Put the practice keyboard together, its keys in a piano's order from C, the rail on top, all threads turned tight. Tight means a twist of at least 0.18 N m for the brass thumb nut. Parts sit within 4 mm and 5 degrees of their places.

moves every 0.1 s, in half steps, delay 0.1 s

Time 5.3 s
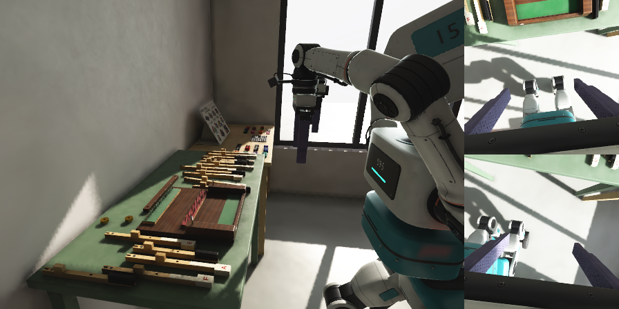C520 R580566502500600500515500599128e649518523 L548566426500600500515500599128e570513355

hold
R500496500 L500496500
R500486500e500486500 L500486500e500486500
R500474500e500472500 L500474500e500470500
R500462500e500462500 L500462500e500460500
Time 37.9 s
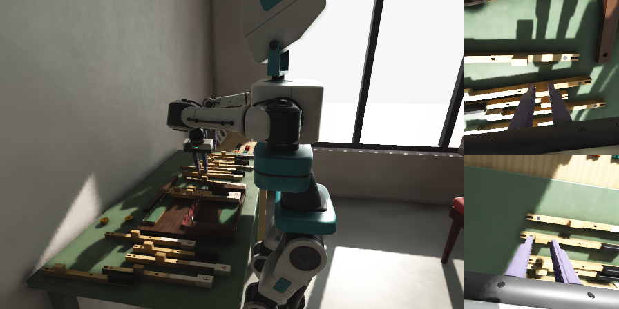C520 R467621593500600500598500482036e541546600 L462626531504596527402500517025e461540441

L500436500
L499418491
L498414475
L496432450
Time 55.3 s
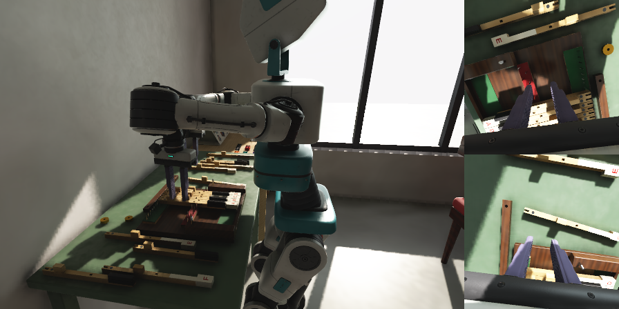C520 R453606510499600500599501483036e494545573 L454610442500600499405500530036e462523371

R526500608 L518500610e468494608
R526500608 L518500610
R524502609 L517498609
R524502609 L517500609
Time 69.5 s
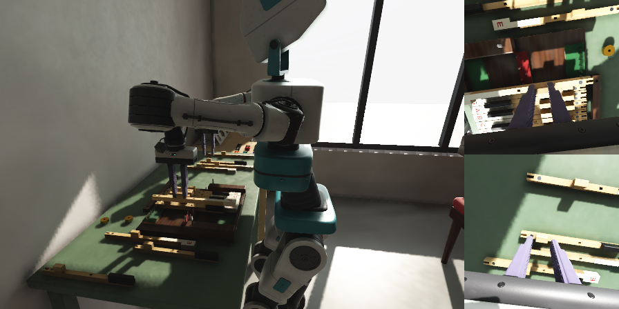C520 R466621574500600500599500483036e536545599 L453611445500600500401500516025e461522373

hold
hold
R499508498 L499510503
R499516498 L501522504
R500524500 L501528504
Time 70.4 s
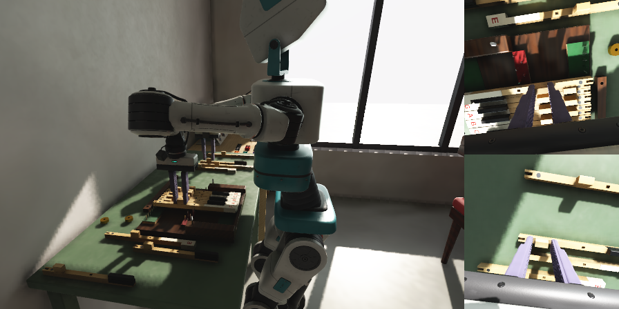C520 R466627574500600500599500483036e536547598 L453618445500600500401500516025e460526374

R500502500 L500512500498500501511
hold
hold
hold
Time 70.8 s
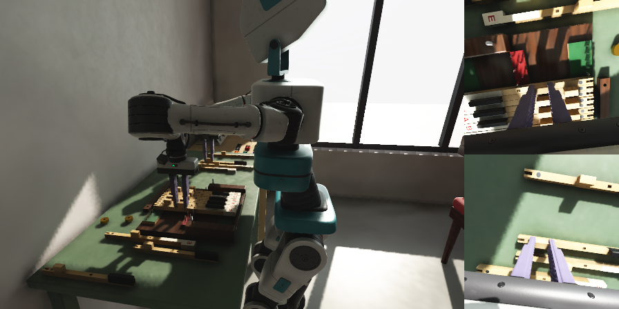C520 R466628574500600500599500483025e536547598 L453621445500600499401500516031e459527375

R500498500
R500486500
R499468498 L500498500
R499442491e496478501 L500486500
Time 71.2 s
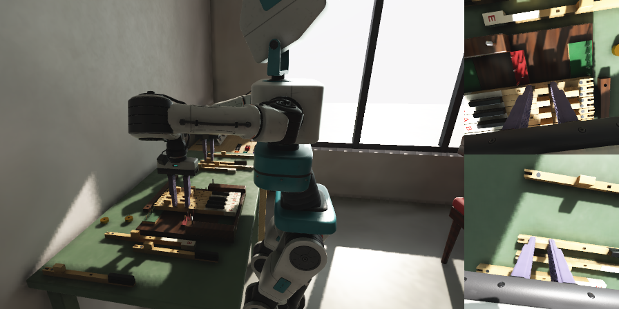C520 R466627574500600500599500483025e536547598 L453621445500600499401500516036e459528375

R496422479 L496470498
R489424452 L486450486
R484440422 L472438468
R477460405 L453450447
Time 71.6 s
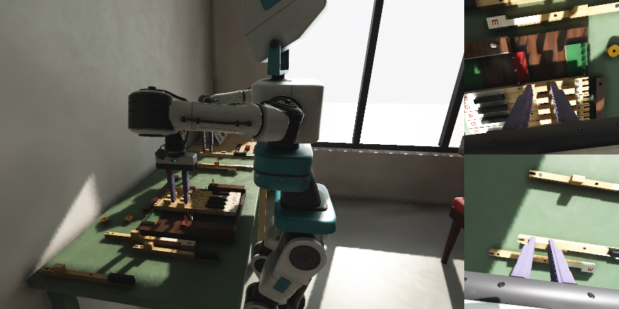C520 R465612568499600500598501483025e534542598 L452615444500600499401500516036e460525373

R476474398 L436468432e532490447
R478486395e426496468 L427484423e529498454
R478492395 L428496421e526510459
R476496396 L429510422e519514468
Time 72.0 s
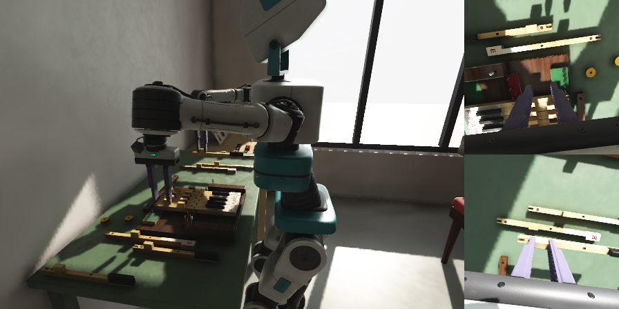C520 R460606547500600500599500483025e519542593 L439606431500600500401500516036e467522363

R476500396 L432526427e513518477
R476500396 L444548441e506524487
R478500395 L462564458e498526497
R476500396 L481556479501502502500
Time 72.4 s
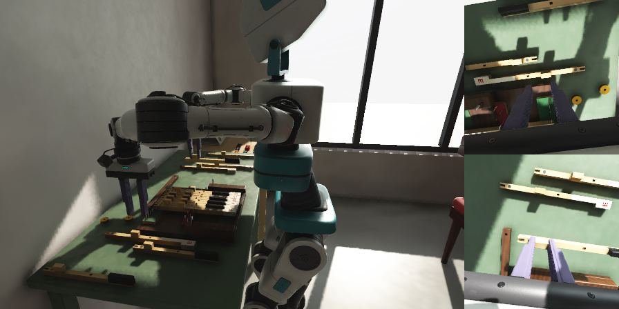C520 R455606524500600500598500483025e502542581 L425612415501600500401501516036e469527358

R476500396 L494538494
R478500395 L497520499
R477500397 L500506500
R478506402
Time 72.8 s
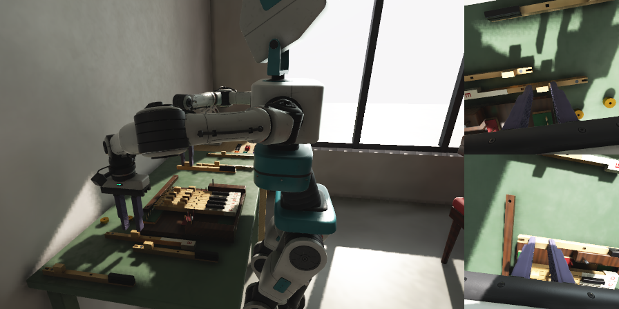C520 R449606501500600500598500483025e488542565 L422621412500600500401500517036e469530358

R480514412
R488522443
R496524476
R499516496
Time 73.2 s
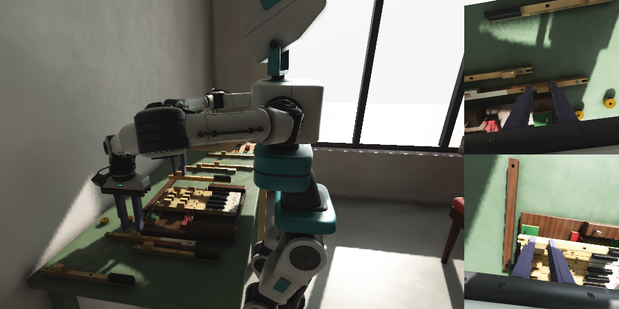C520 R445608482500600501599500483025e480544549 L422621412500600500401500517036e469530358

R500506500
hold
hold
R499514498 L499508503
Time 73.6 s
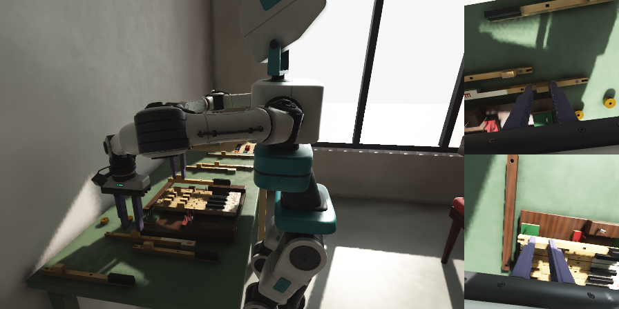C520 R445611482500600500599500483025e480545548 L423621412500600500401500517036e469530358

R499526498 L499518503
R499530498500498500500 L498526501
R499528498 L498526501
R502528499 L500522500
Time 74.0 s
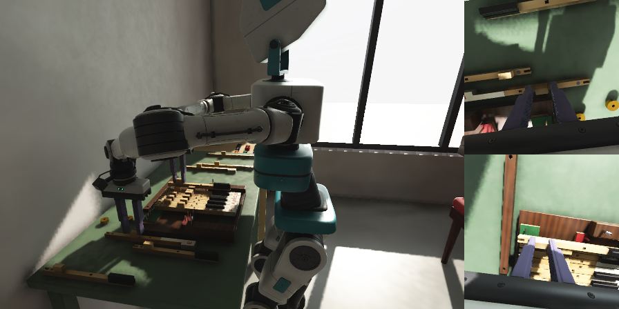C520 R445616482500600500599500484025e480547548 L422625413500600500401500517036e468532358

R500526500 L500514500500500500479
R500520500
R500512500500500500511 L500502500
hold
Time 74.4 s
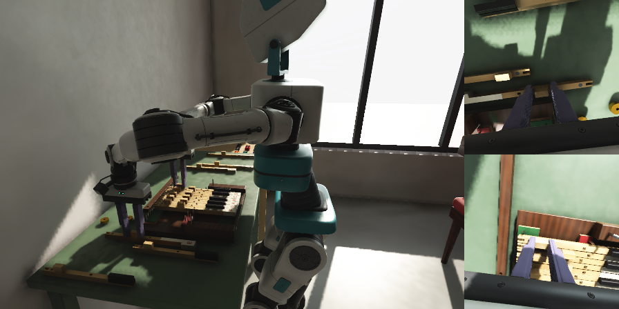C520 R445621481500600500599500484025e481550548 L422628413500600500401500517027e467533359

R500502500
hold
hold
hold
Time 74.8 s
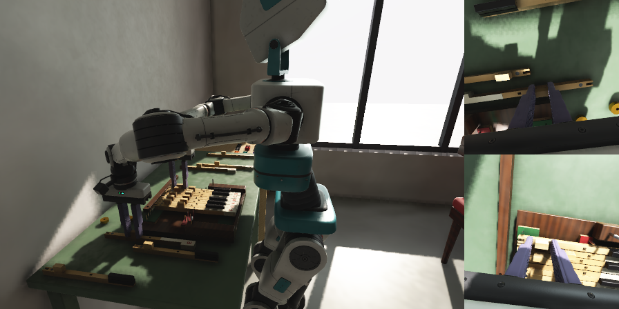C520 R445621481500600500599500483036e481550548 L422628413500600500401500517025e467533359

L500498500
L500488500
R501498502 L500470500
R500490507 L501442502
R502480518 L502420503
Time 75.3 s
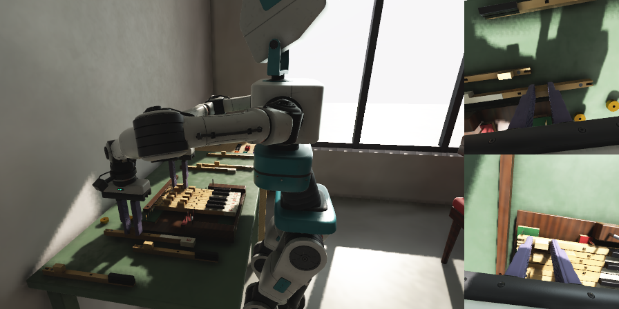C520 R445621482500600500599500484036e481550548 L422623413500600500401500517025e468532358

R507480550 L517414515e509460496
R511486582 L535422532
R512492600500502500500 L556452552
R513494607 L570484566
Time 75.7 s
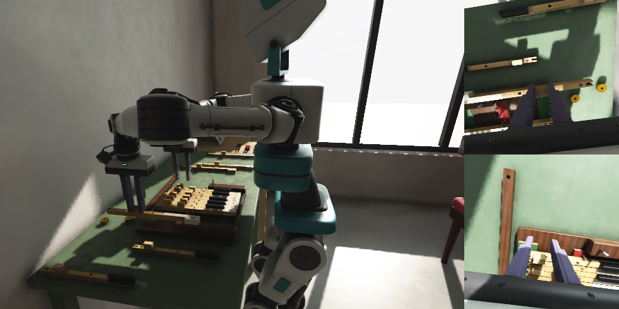C520 R447617495499600500599501483036e484548557 L427606418499600500401499517025e470525357

R514496608 L576500572
R516498607 L578504571
R516500607 L573510567
R514502608 L565516558e478490539
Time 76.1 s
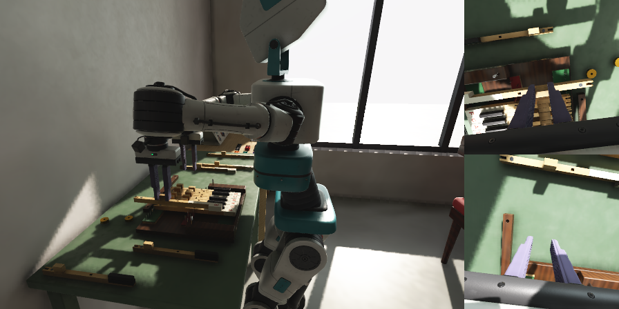C520 R450616518499600500598501483036e496547575 L444606433499600500401499517025e467522362

R514504608 L543522539e482496531
R515504605 L519522518
R513508602 L506516506
R510514592502502499500
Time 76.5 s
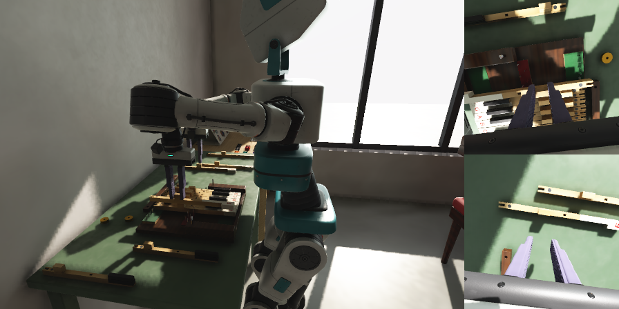C520 R453617541499600500598500483036e511546588 L452610440500600500401500517025e463522368

R509518564
R505520533 L500500500
R502514513
R499504503500500500500
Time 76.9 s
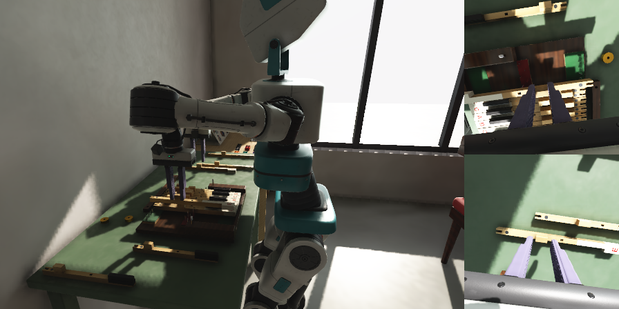C520 R455621553500600500598500482036e519546592 L452611440500600500401500517025e463522368

hold
hold
hold
R500508500 L501512502
R500518500 L502522503
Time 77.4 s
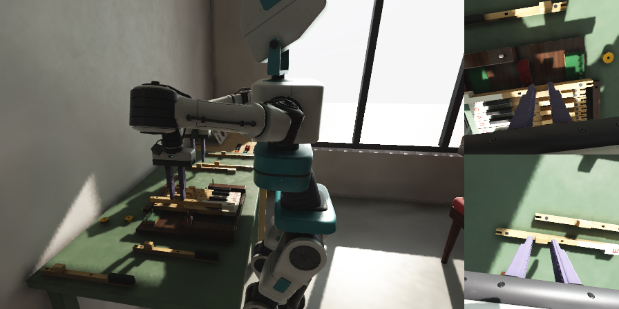C520 R455621553500600500598500482036e519546592 L452611440500600500401500517025e463522368

R500526500 L501528502
R500528500 L498528501
R500522500 L500528500
R500514500500500500479 L501526502
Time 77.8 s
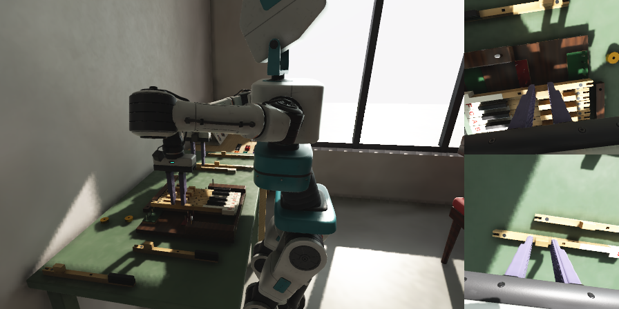C520 R455626553500600500598500482036e519548592 L452616440500600500401500517025e462525370

R500506500 L500520500
L500512500500500500511
hold
hold
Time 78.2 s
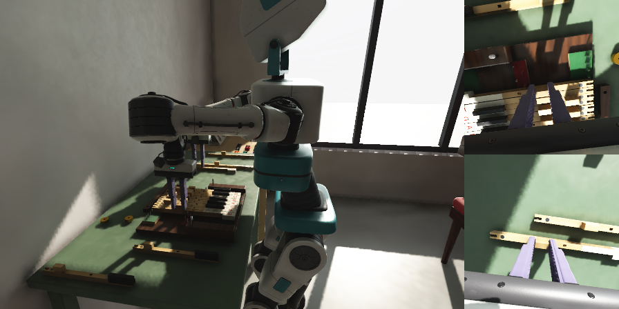C520 R455628553500600500598500482025e518549592 L452621440500600500401500517025e461527370

hold
hold
hold
R500498500
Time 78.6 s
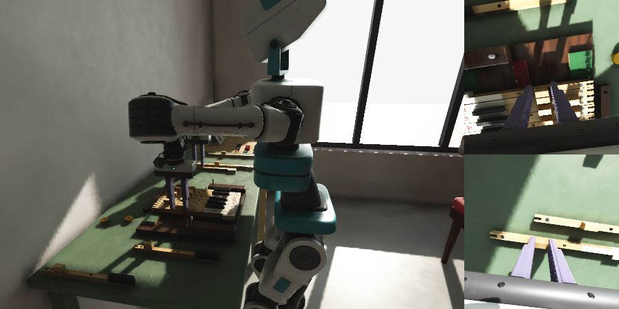C520 R455628553500600500598500482025e519549592 L452621440500600500401500517036e461528370

R500486500
R500466500 L500498500
R500438493 L499488498
R501418480e493468500 L496478491
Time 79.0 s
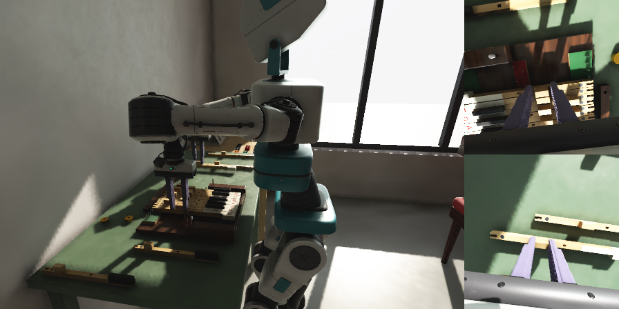C520 R455623553500600500598500482025e519548592 L452621440500600500401500517036e461528370

R502416453e477468491 L487478463
R507430423e460474479 L477486433
R508452403e448484469 L470494415
R507470395e440488461 L464496406
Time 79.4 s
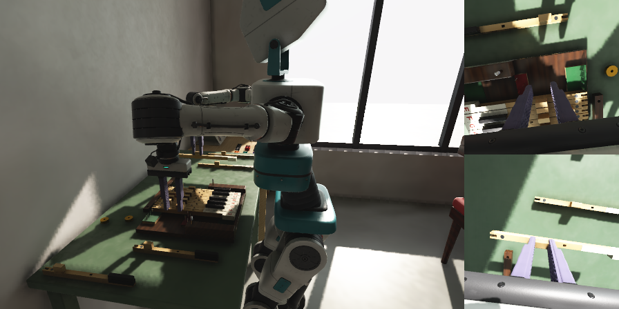C520 R456606541500600500598500482025e514542590 L449617430500600500401500517036e466526363

R508482389 L465500403e551504442
R508490389499498498500 L466504405e549504448
R510496388 L467508414498502501500
R510500388 L471516423
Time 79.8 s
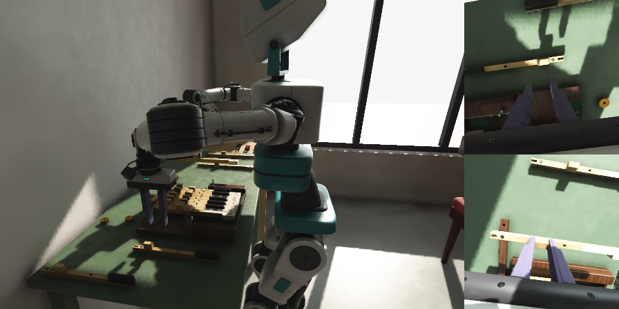C520 R457603517500600501598500483025e501539580 L441617410500600501402500517036e477528349

R508500389 L483520449
R506502390 L493522476
R507516399 L497514492
R507530413
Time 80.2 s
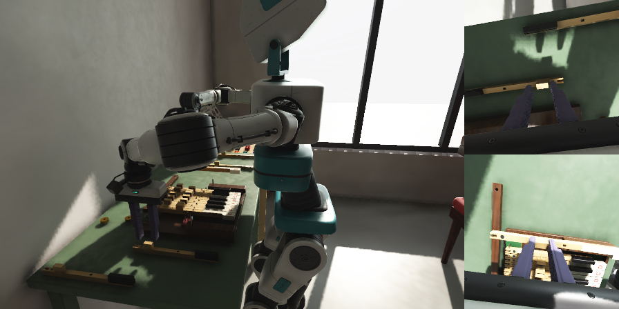C520 R459603493501600500598499483025e487540564 L438621401500600500402500518036e482531344

R505534446
R500530478
R501520497
hold
